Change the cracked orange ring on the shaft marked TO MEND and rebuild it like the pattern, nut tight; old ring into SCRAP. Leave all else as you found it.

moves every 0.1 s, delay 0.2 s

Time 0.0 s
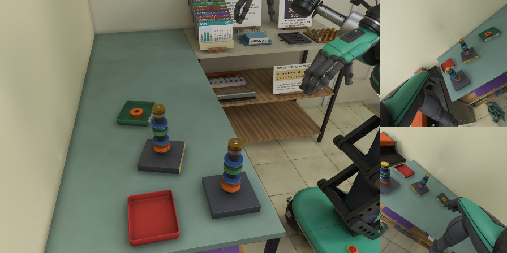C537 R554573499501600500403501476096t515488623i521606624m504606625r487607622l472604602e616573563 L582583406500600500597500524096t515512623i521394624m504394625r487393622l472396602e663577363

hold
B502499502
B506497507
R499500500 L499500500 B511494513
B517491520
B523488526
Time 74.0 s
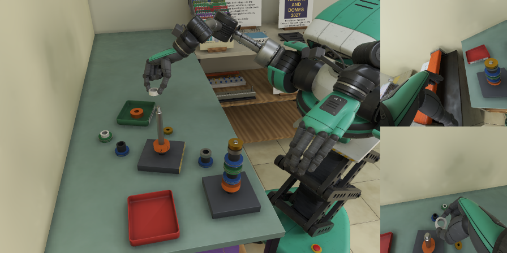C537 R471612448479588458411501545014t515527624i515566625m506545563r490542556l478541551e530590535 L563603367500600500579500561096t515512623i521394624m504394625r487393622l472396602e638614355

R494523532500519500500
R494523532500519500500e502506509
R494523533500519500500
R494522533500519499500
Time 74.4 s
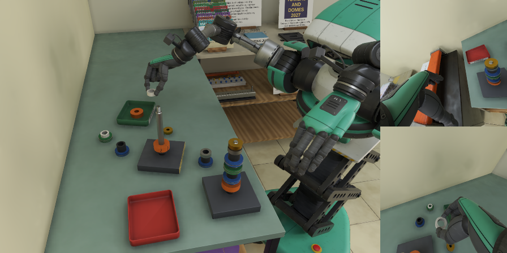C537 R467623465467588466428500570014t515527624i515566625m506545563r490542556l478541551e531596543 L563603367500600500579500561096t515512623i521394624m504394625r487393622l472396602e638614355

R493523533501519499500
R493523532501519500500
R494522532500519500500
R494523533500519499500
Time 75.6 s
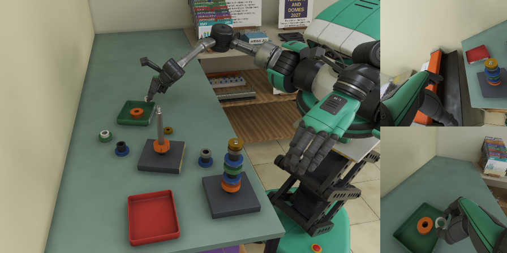C537 R457653504453588498496500600014t515527624i515566625m506545563r490542556l478541551e530606548 L563603367500600500579500561096t515512623i521394624m504394625r487393622l472396602e638614355

R499504500
hold
hold
hold
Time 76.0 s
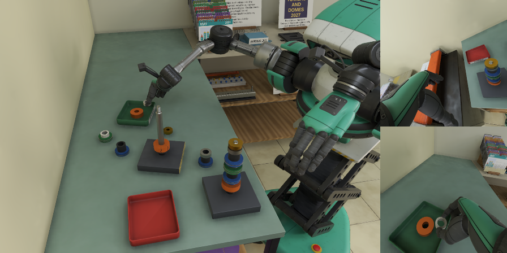C537 R456657505453588498497500600014t515527624i515566625m506545563r490542556l478541551e530607547 L563603367500600500579500561096t515512623i521394624m504394625r487393622l472396602e638614355

R495501499
R488503498
R479506496
R474509495
R479510496
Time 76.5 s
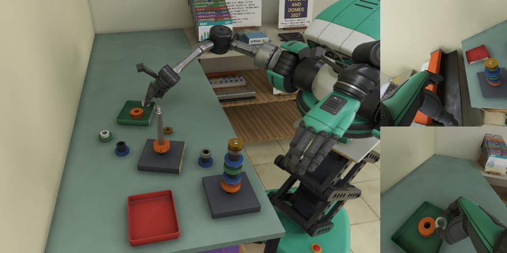C537 R452658504453588498497500600014t515527624i515566625m506545563r490542556l478541551e528607543 L563603367500600500579500561096t515512623i521394624m504394625r487393622l472396602e638614355

R488510498500500500500
R495510500
R499509500t501511498i501489497r500501499
R500505500t500504499i500496499r500501500
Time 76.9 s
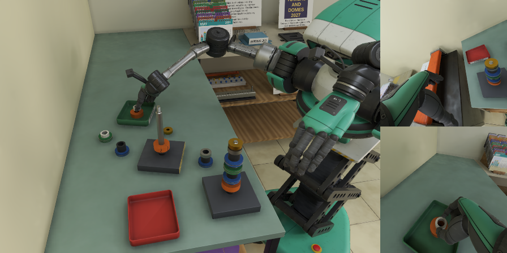C537 R444663503453588499497500600014t515527624i515566625m506545563r490542556l478541551e525608538 L563603367500600500579500561096t515512623i521394624m504394625r487393622l472396602e638614355

Rt500499500i500501500r500499500
Rt500499500r500499500
Rt500499500i500501500
hold
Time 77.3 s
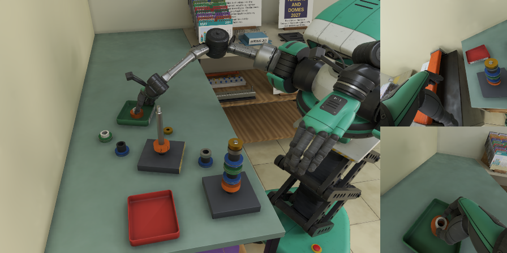C537 R444665503453588498497500600016t515525624i515567625m506545563r490542556l478541551e525608538 L563603367500600500579500561096t515512623i521394624m504394625r487393622l472396602e638614355

Rt500498500i500502500
Rt500496500i500504500
R500498500t500498500
Rt500493500i500508500m500499504r500499502l500500502
Ri500507500m500499507r500499506l500499503
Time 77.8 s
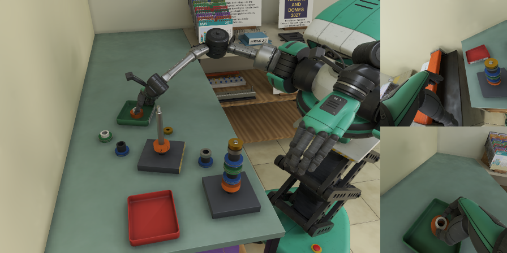C537 R444665503453588498497500600019t515523624i515570625m506545563r490542556l478541551e525608538 L563603367500600500579500561096t515512623i521394624m504394625r487393622l472396602e638614355

Rm500498507r500499505l501498506
Rm500500506
Rm500500504r499501504l500500503
Rm500501503l500500502
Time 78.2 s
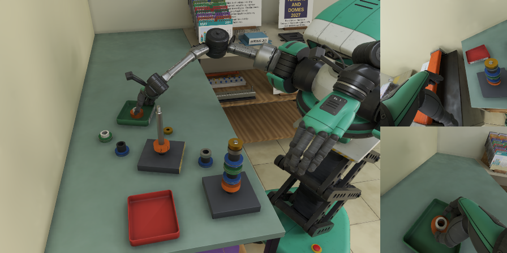C537 R444665503453588498497500600029t515517624i515578626m506543569r491541561l478540554e525608538 L563603367500600500579500561096t515512623i521394624m504394625r487393622l472396602e638614355

Rr500500502l500500502
Rr500500502
Rr500499501
Rr500499501
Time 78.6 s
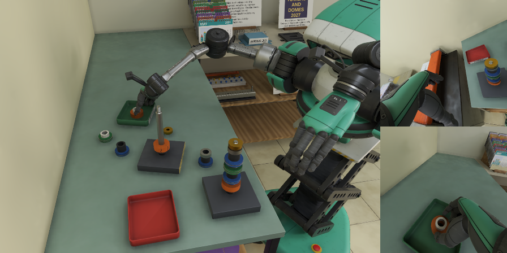C537 R444665503453588498497500600030t515516624i515578626m506544574r490541565l478539559e525608538 L563603367500600500579500561096t515512623i521394624m504394625r487393622l472396602e638614355

R501499500t500497500i500502500
R503494501t500496500i500503500
R506487501
R511476500
R516469499
R519471493500497500500
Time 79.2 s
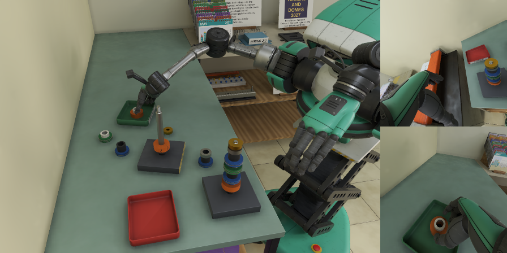C537 R445662503453588498497500600034t514513624i515581626m506544574r490540566l478539559e526607539 L563603367500600500579500561096t515512623i521394624m504394625r487393622l472396602e638614355

R521478484500494499500t500498500i500502500e505492506
R523489473501490499500t500492500i500508500e503491501
R526498464501486498500
R527502459501484498500
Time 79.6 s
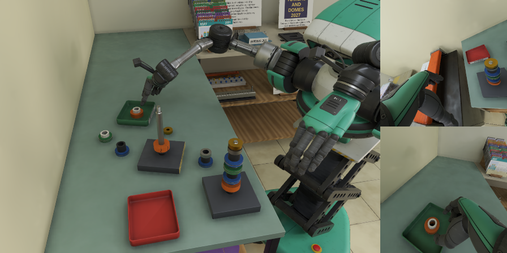C537 R454650498454589495490500600037t514511624i515582626m506544574r490540566l478539559e528603543 L563603367500600500579500561096t515512623i521394624m504394625r487393622l472396602e638614355

R528503457500483498500t501498500
R529503457500483498500
R529503457501483498500
R528503457501484498500e496492484
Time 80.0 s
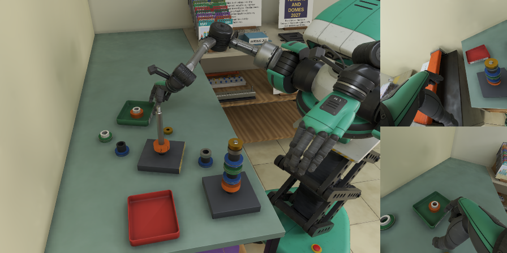C537 R465651482457590487470499595047t515505624i515589626m506544574r490540566l478539559e528602541 L563603367500600500579500561096t515512623i521394624m504394625r487393622l472396602e638614355

R527503456500484499500e496491481
R526503457500484499500e497490481
R523504458500484498500e496494479
R512504461500487498500e496495477
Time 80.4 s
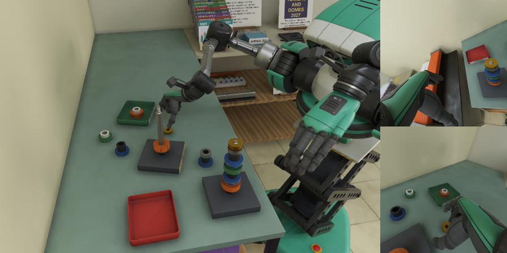C537 R478652463464591478447499585047t515504624i515589626m506544574r490540566l478539559e526599534 L563603367500600500579500561096t515512623i521394624m504394625r487393622l472396602e638614355

R500506465500491499500e495499473
R488507470e495502474
R481507475500498500500e496503476
R482505482e498501480
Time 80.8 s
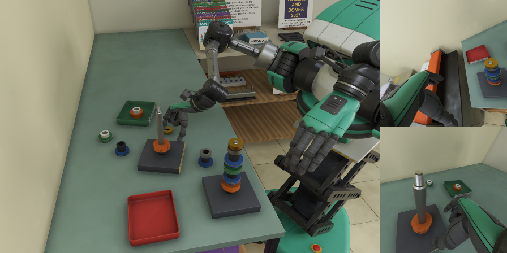C537 R483655444470592473432500573047t515504624i515589626m506544574r490540566l478539559e524597520 L563603367500600500579500561096t515512623i521394624m504394625r487393622l472396602e638614355

R487503489499500500500
R494501495
hold
hold
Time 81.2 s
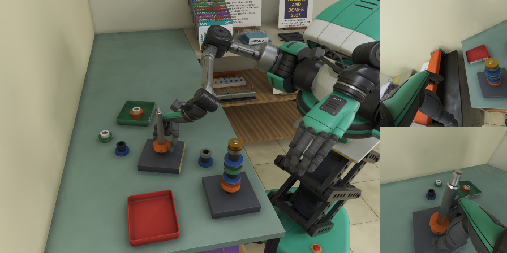C537 R477657437471592472431500572047t515504624i515589626m506544574r490540566l478539559e523598514 L563603367500600500579500561096t515512623i521394624m504394625r487393622l472396602e638614355

R499499500t499502500i500499500
Rt500505500i501496500
Rt500502500i501499500
R500500500t500506500i500494500
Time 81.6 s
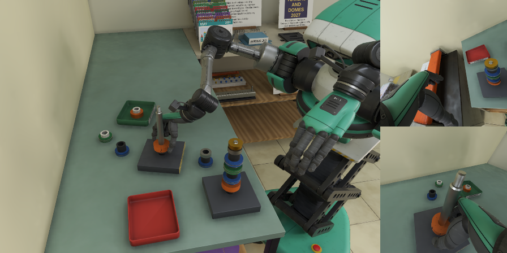C537 R476657437471591472431500573044t515506624i515587625m506544574r490540566l478539559e523598514 L563603367500600500579500561096t515512623i521394624m504394625r487393622l472396602e638614355

Rt500510500i500490500
Rt500506500i500494500
Rt500499500i500499500
Rt500502500i500495500
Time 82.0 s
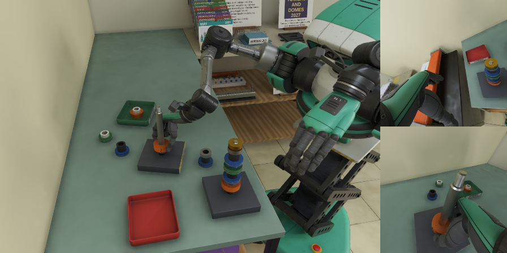C537 R476657436471591472431500573033t515513624i515580626m506544574r490540566l478539559e523598514 L563603367500600500579500561096t515512623i521394624m504394625r487393622l472396602e638614355

Rt501511499i501487499m500500498r500501498l501500498
Rt501519497i502480496m500500497r500500497
Rt501520497i502481496m500500497r500500497l501500497
Rt501522496i502479495m500500497r500500497
Rm500500497r500500497l500500498
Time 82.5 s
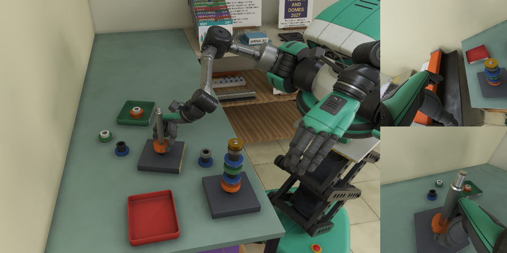C537 R476657437471591472431500573031t515515624i515577626m506544572r490541564l479539558e523598514 L563603367500600500579500561096t515512623i521394624m504394625r487393622l472396602e638614355

Rm500500497r500500497l500500498
Rm500500497r500500497l500500498
hold
Rm500500497r500501497l500501498
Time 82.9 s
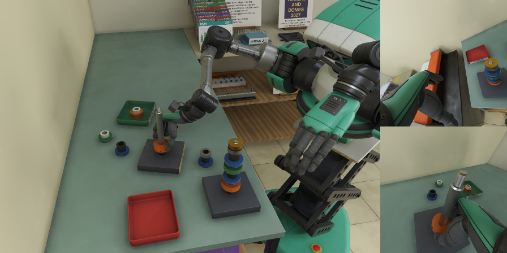C537 R476657437471591472431500573030t515515624i515576625m506544568r490540560l479540554e523598514 L563603367500600500579500561096t515512623i521394624m504394625r487393622l472396602e638614355

hold
Rm500500497l500501498
R501494500
R501487500m500501498r499501499l500501499
R501477500
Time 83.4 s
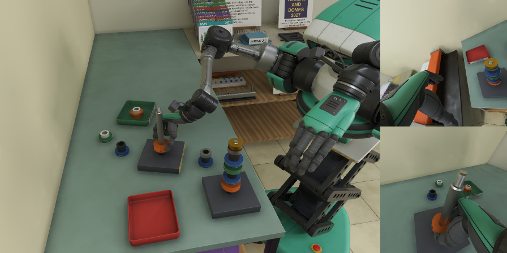C537 R476657437471591472431500573030t515515624i515576625m506544564r490541557l478541552e523598514 L563603367500600500579500561096t515512623i521394624m504394625r487393622l472396602e638614355

R501468501
R501458501r500502499
R501450500
R501446500
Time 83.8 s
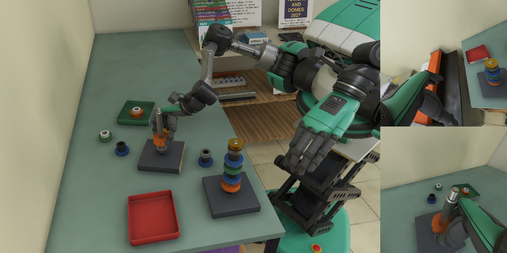C537 R476646437471591472431500573030t515515624i515576625m506545562r490542556l478542551e525594515 L563603367500600500579500561096t515512623i521394624m504394625r487393622l472396602e638614355

R501445501
R501448501e509482496
R502453499e509483493
R501464495e508486489
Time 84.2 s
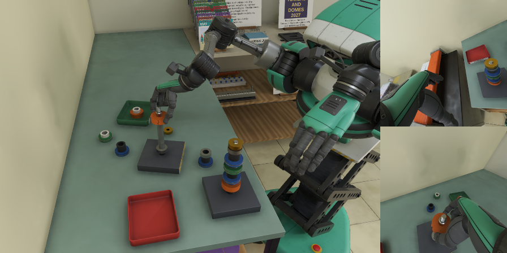C537 R476626437471591472431500573030t515515624i515576625m506545562r490543556l478542551e527588514 L563603367500600500579500561096t515512623i521394624m504394625r487393622l472396602e638614355

R500476488
R498491477500498500500
R498503467500495500500
R498516464500490501500
